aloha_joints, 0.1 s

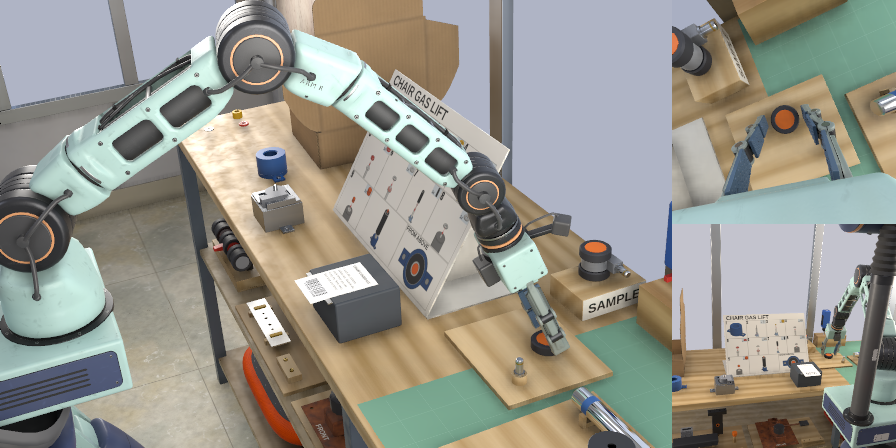R joints 16 53 3 83 -1 22 -6, 697 -150 827, 38 -5 -92, -14 -99 0, 61. Torso joints 345. Base. Camera 45 -1158 1668, 28 83 -48, 93 -36 -8
[0.276, 0.920, 0.059, 1.446, -0.011, 0.385, -0.097, 0.44, 0.345, 0.000, 0.000, 0.000]

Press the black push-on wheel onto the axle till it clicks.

[0.275, 0.940, 0.058, 1.445, -0.012, 0.364, -0.097, 0.44, 0.345, 0.000, 0.000, 0.000]
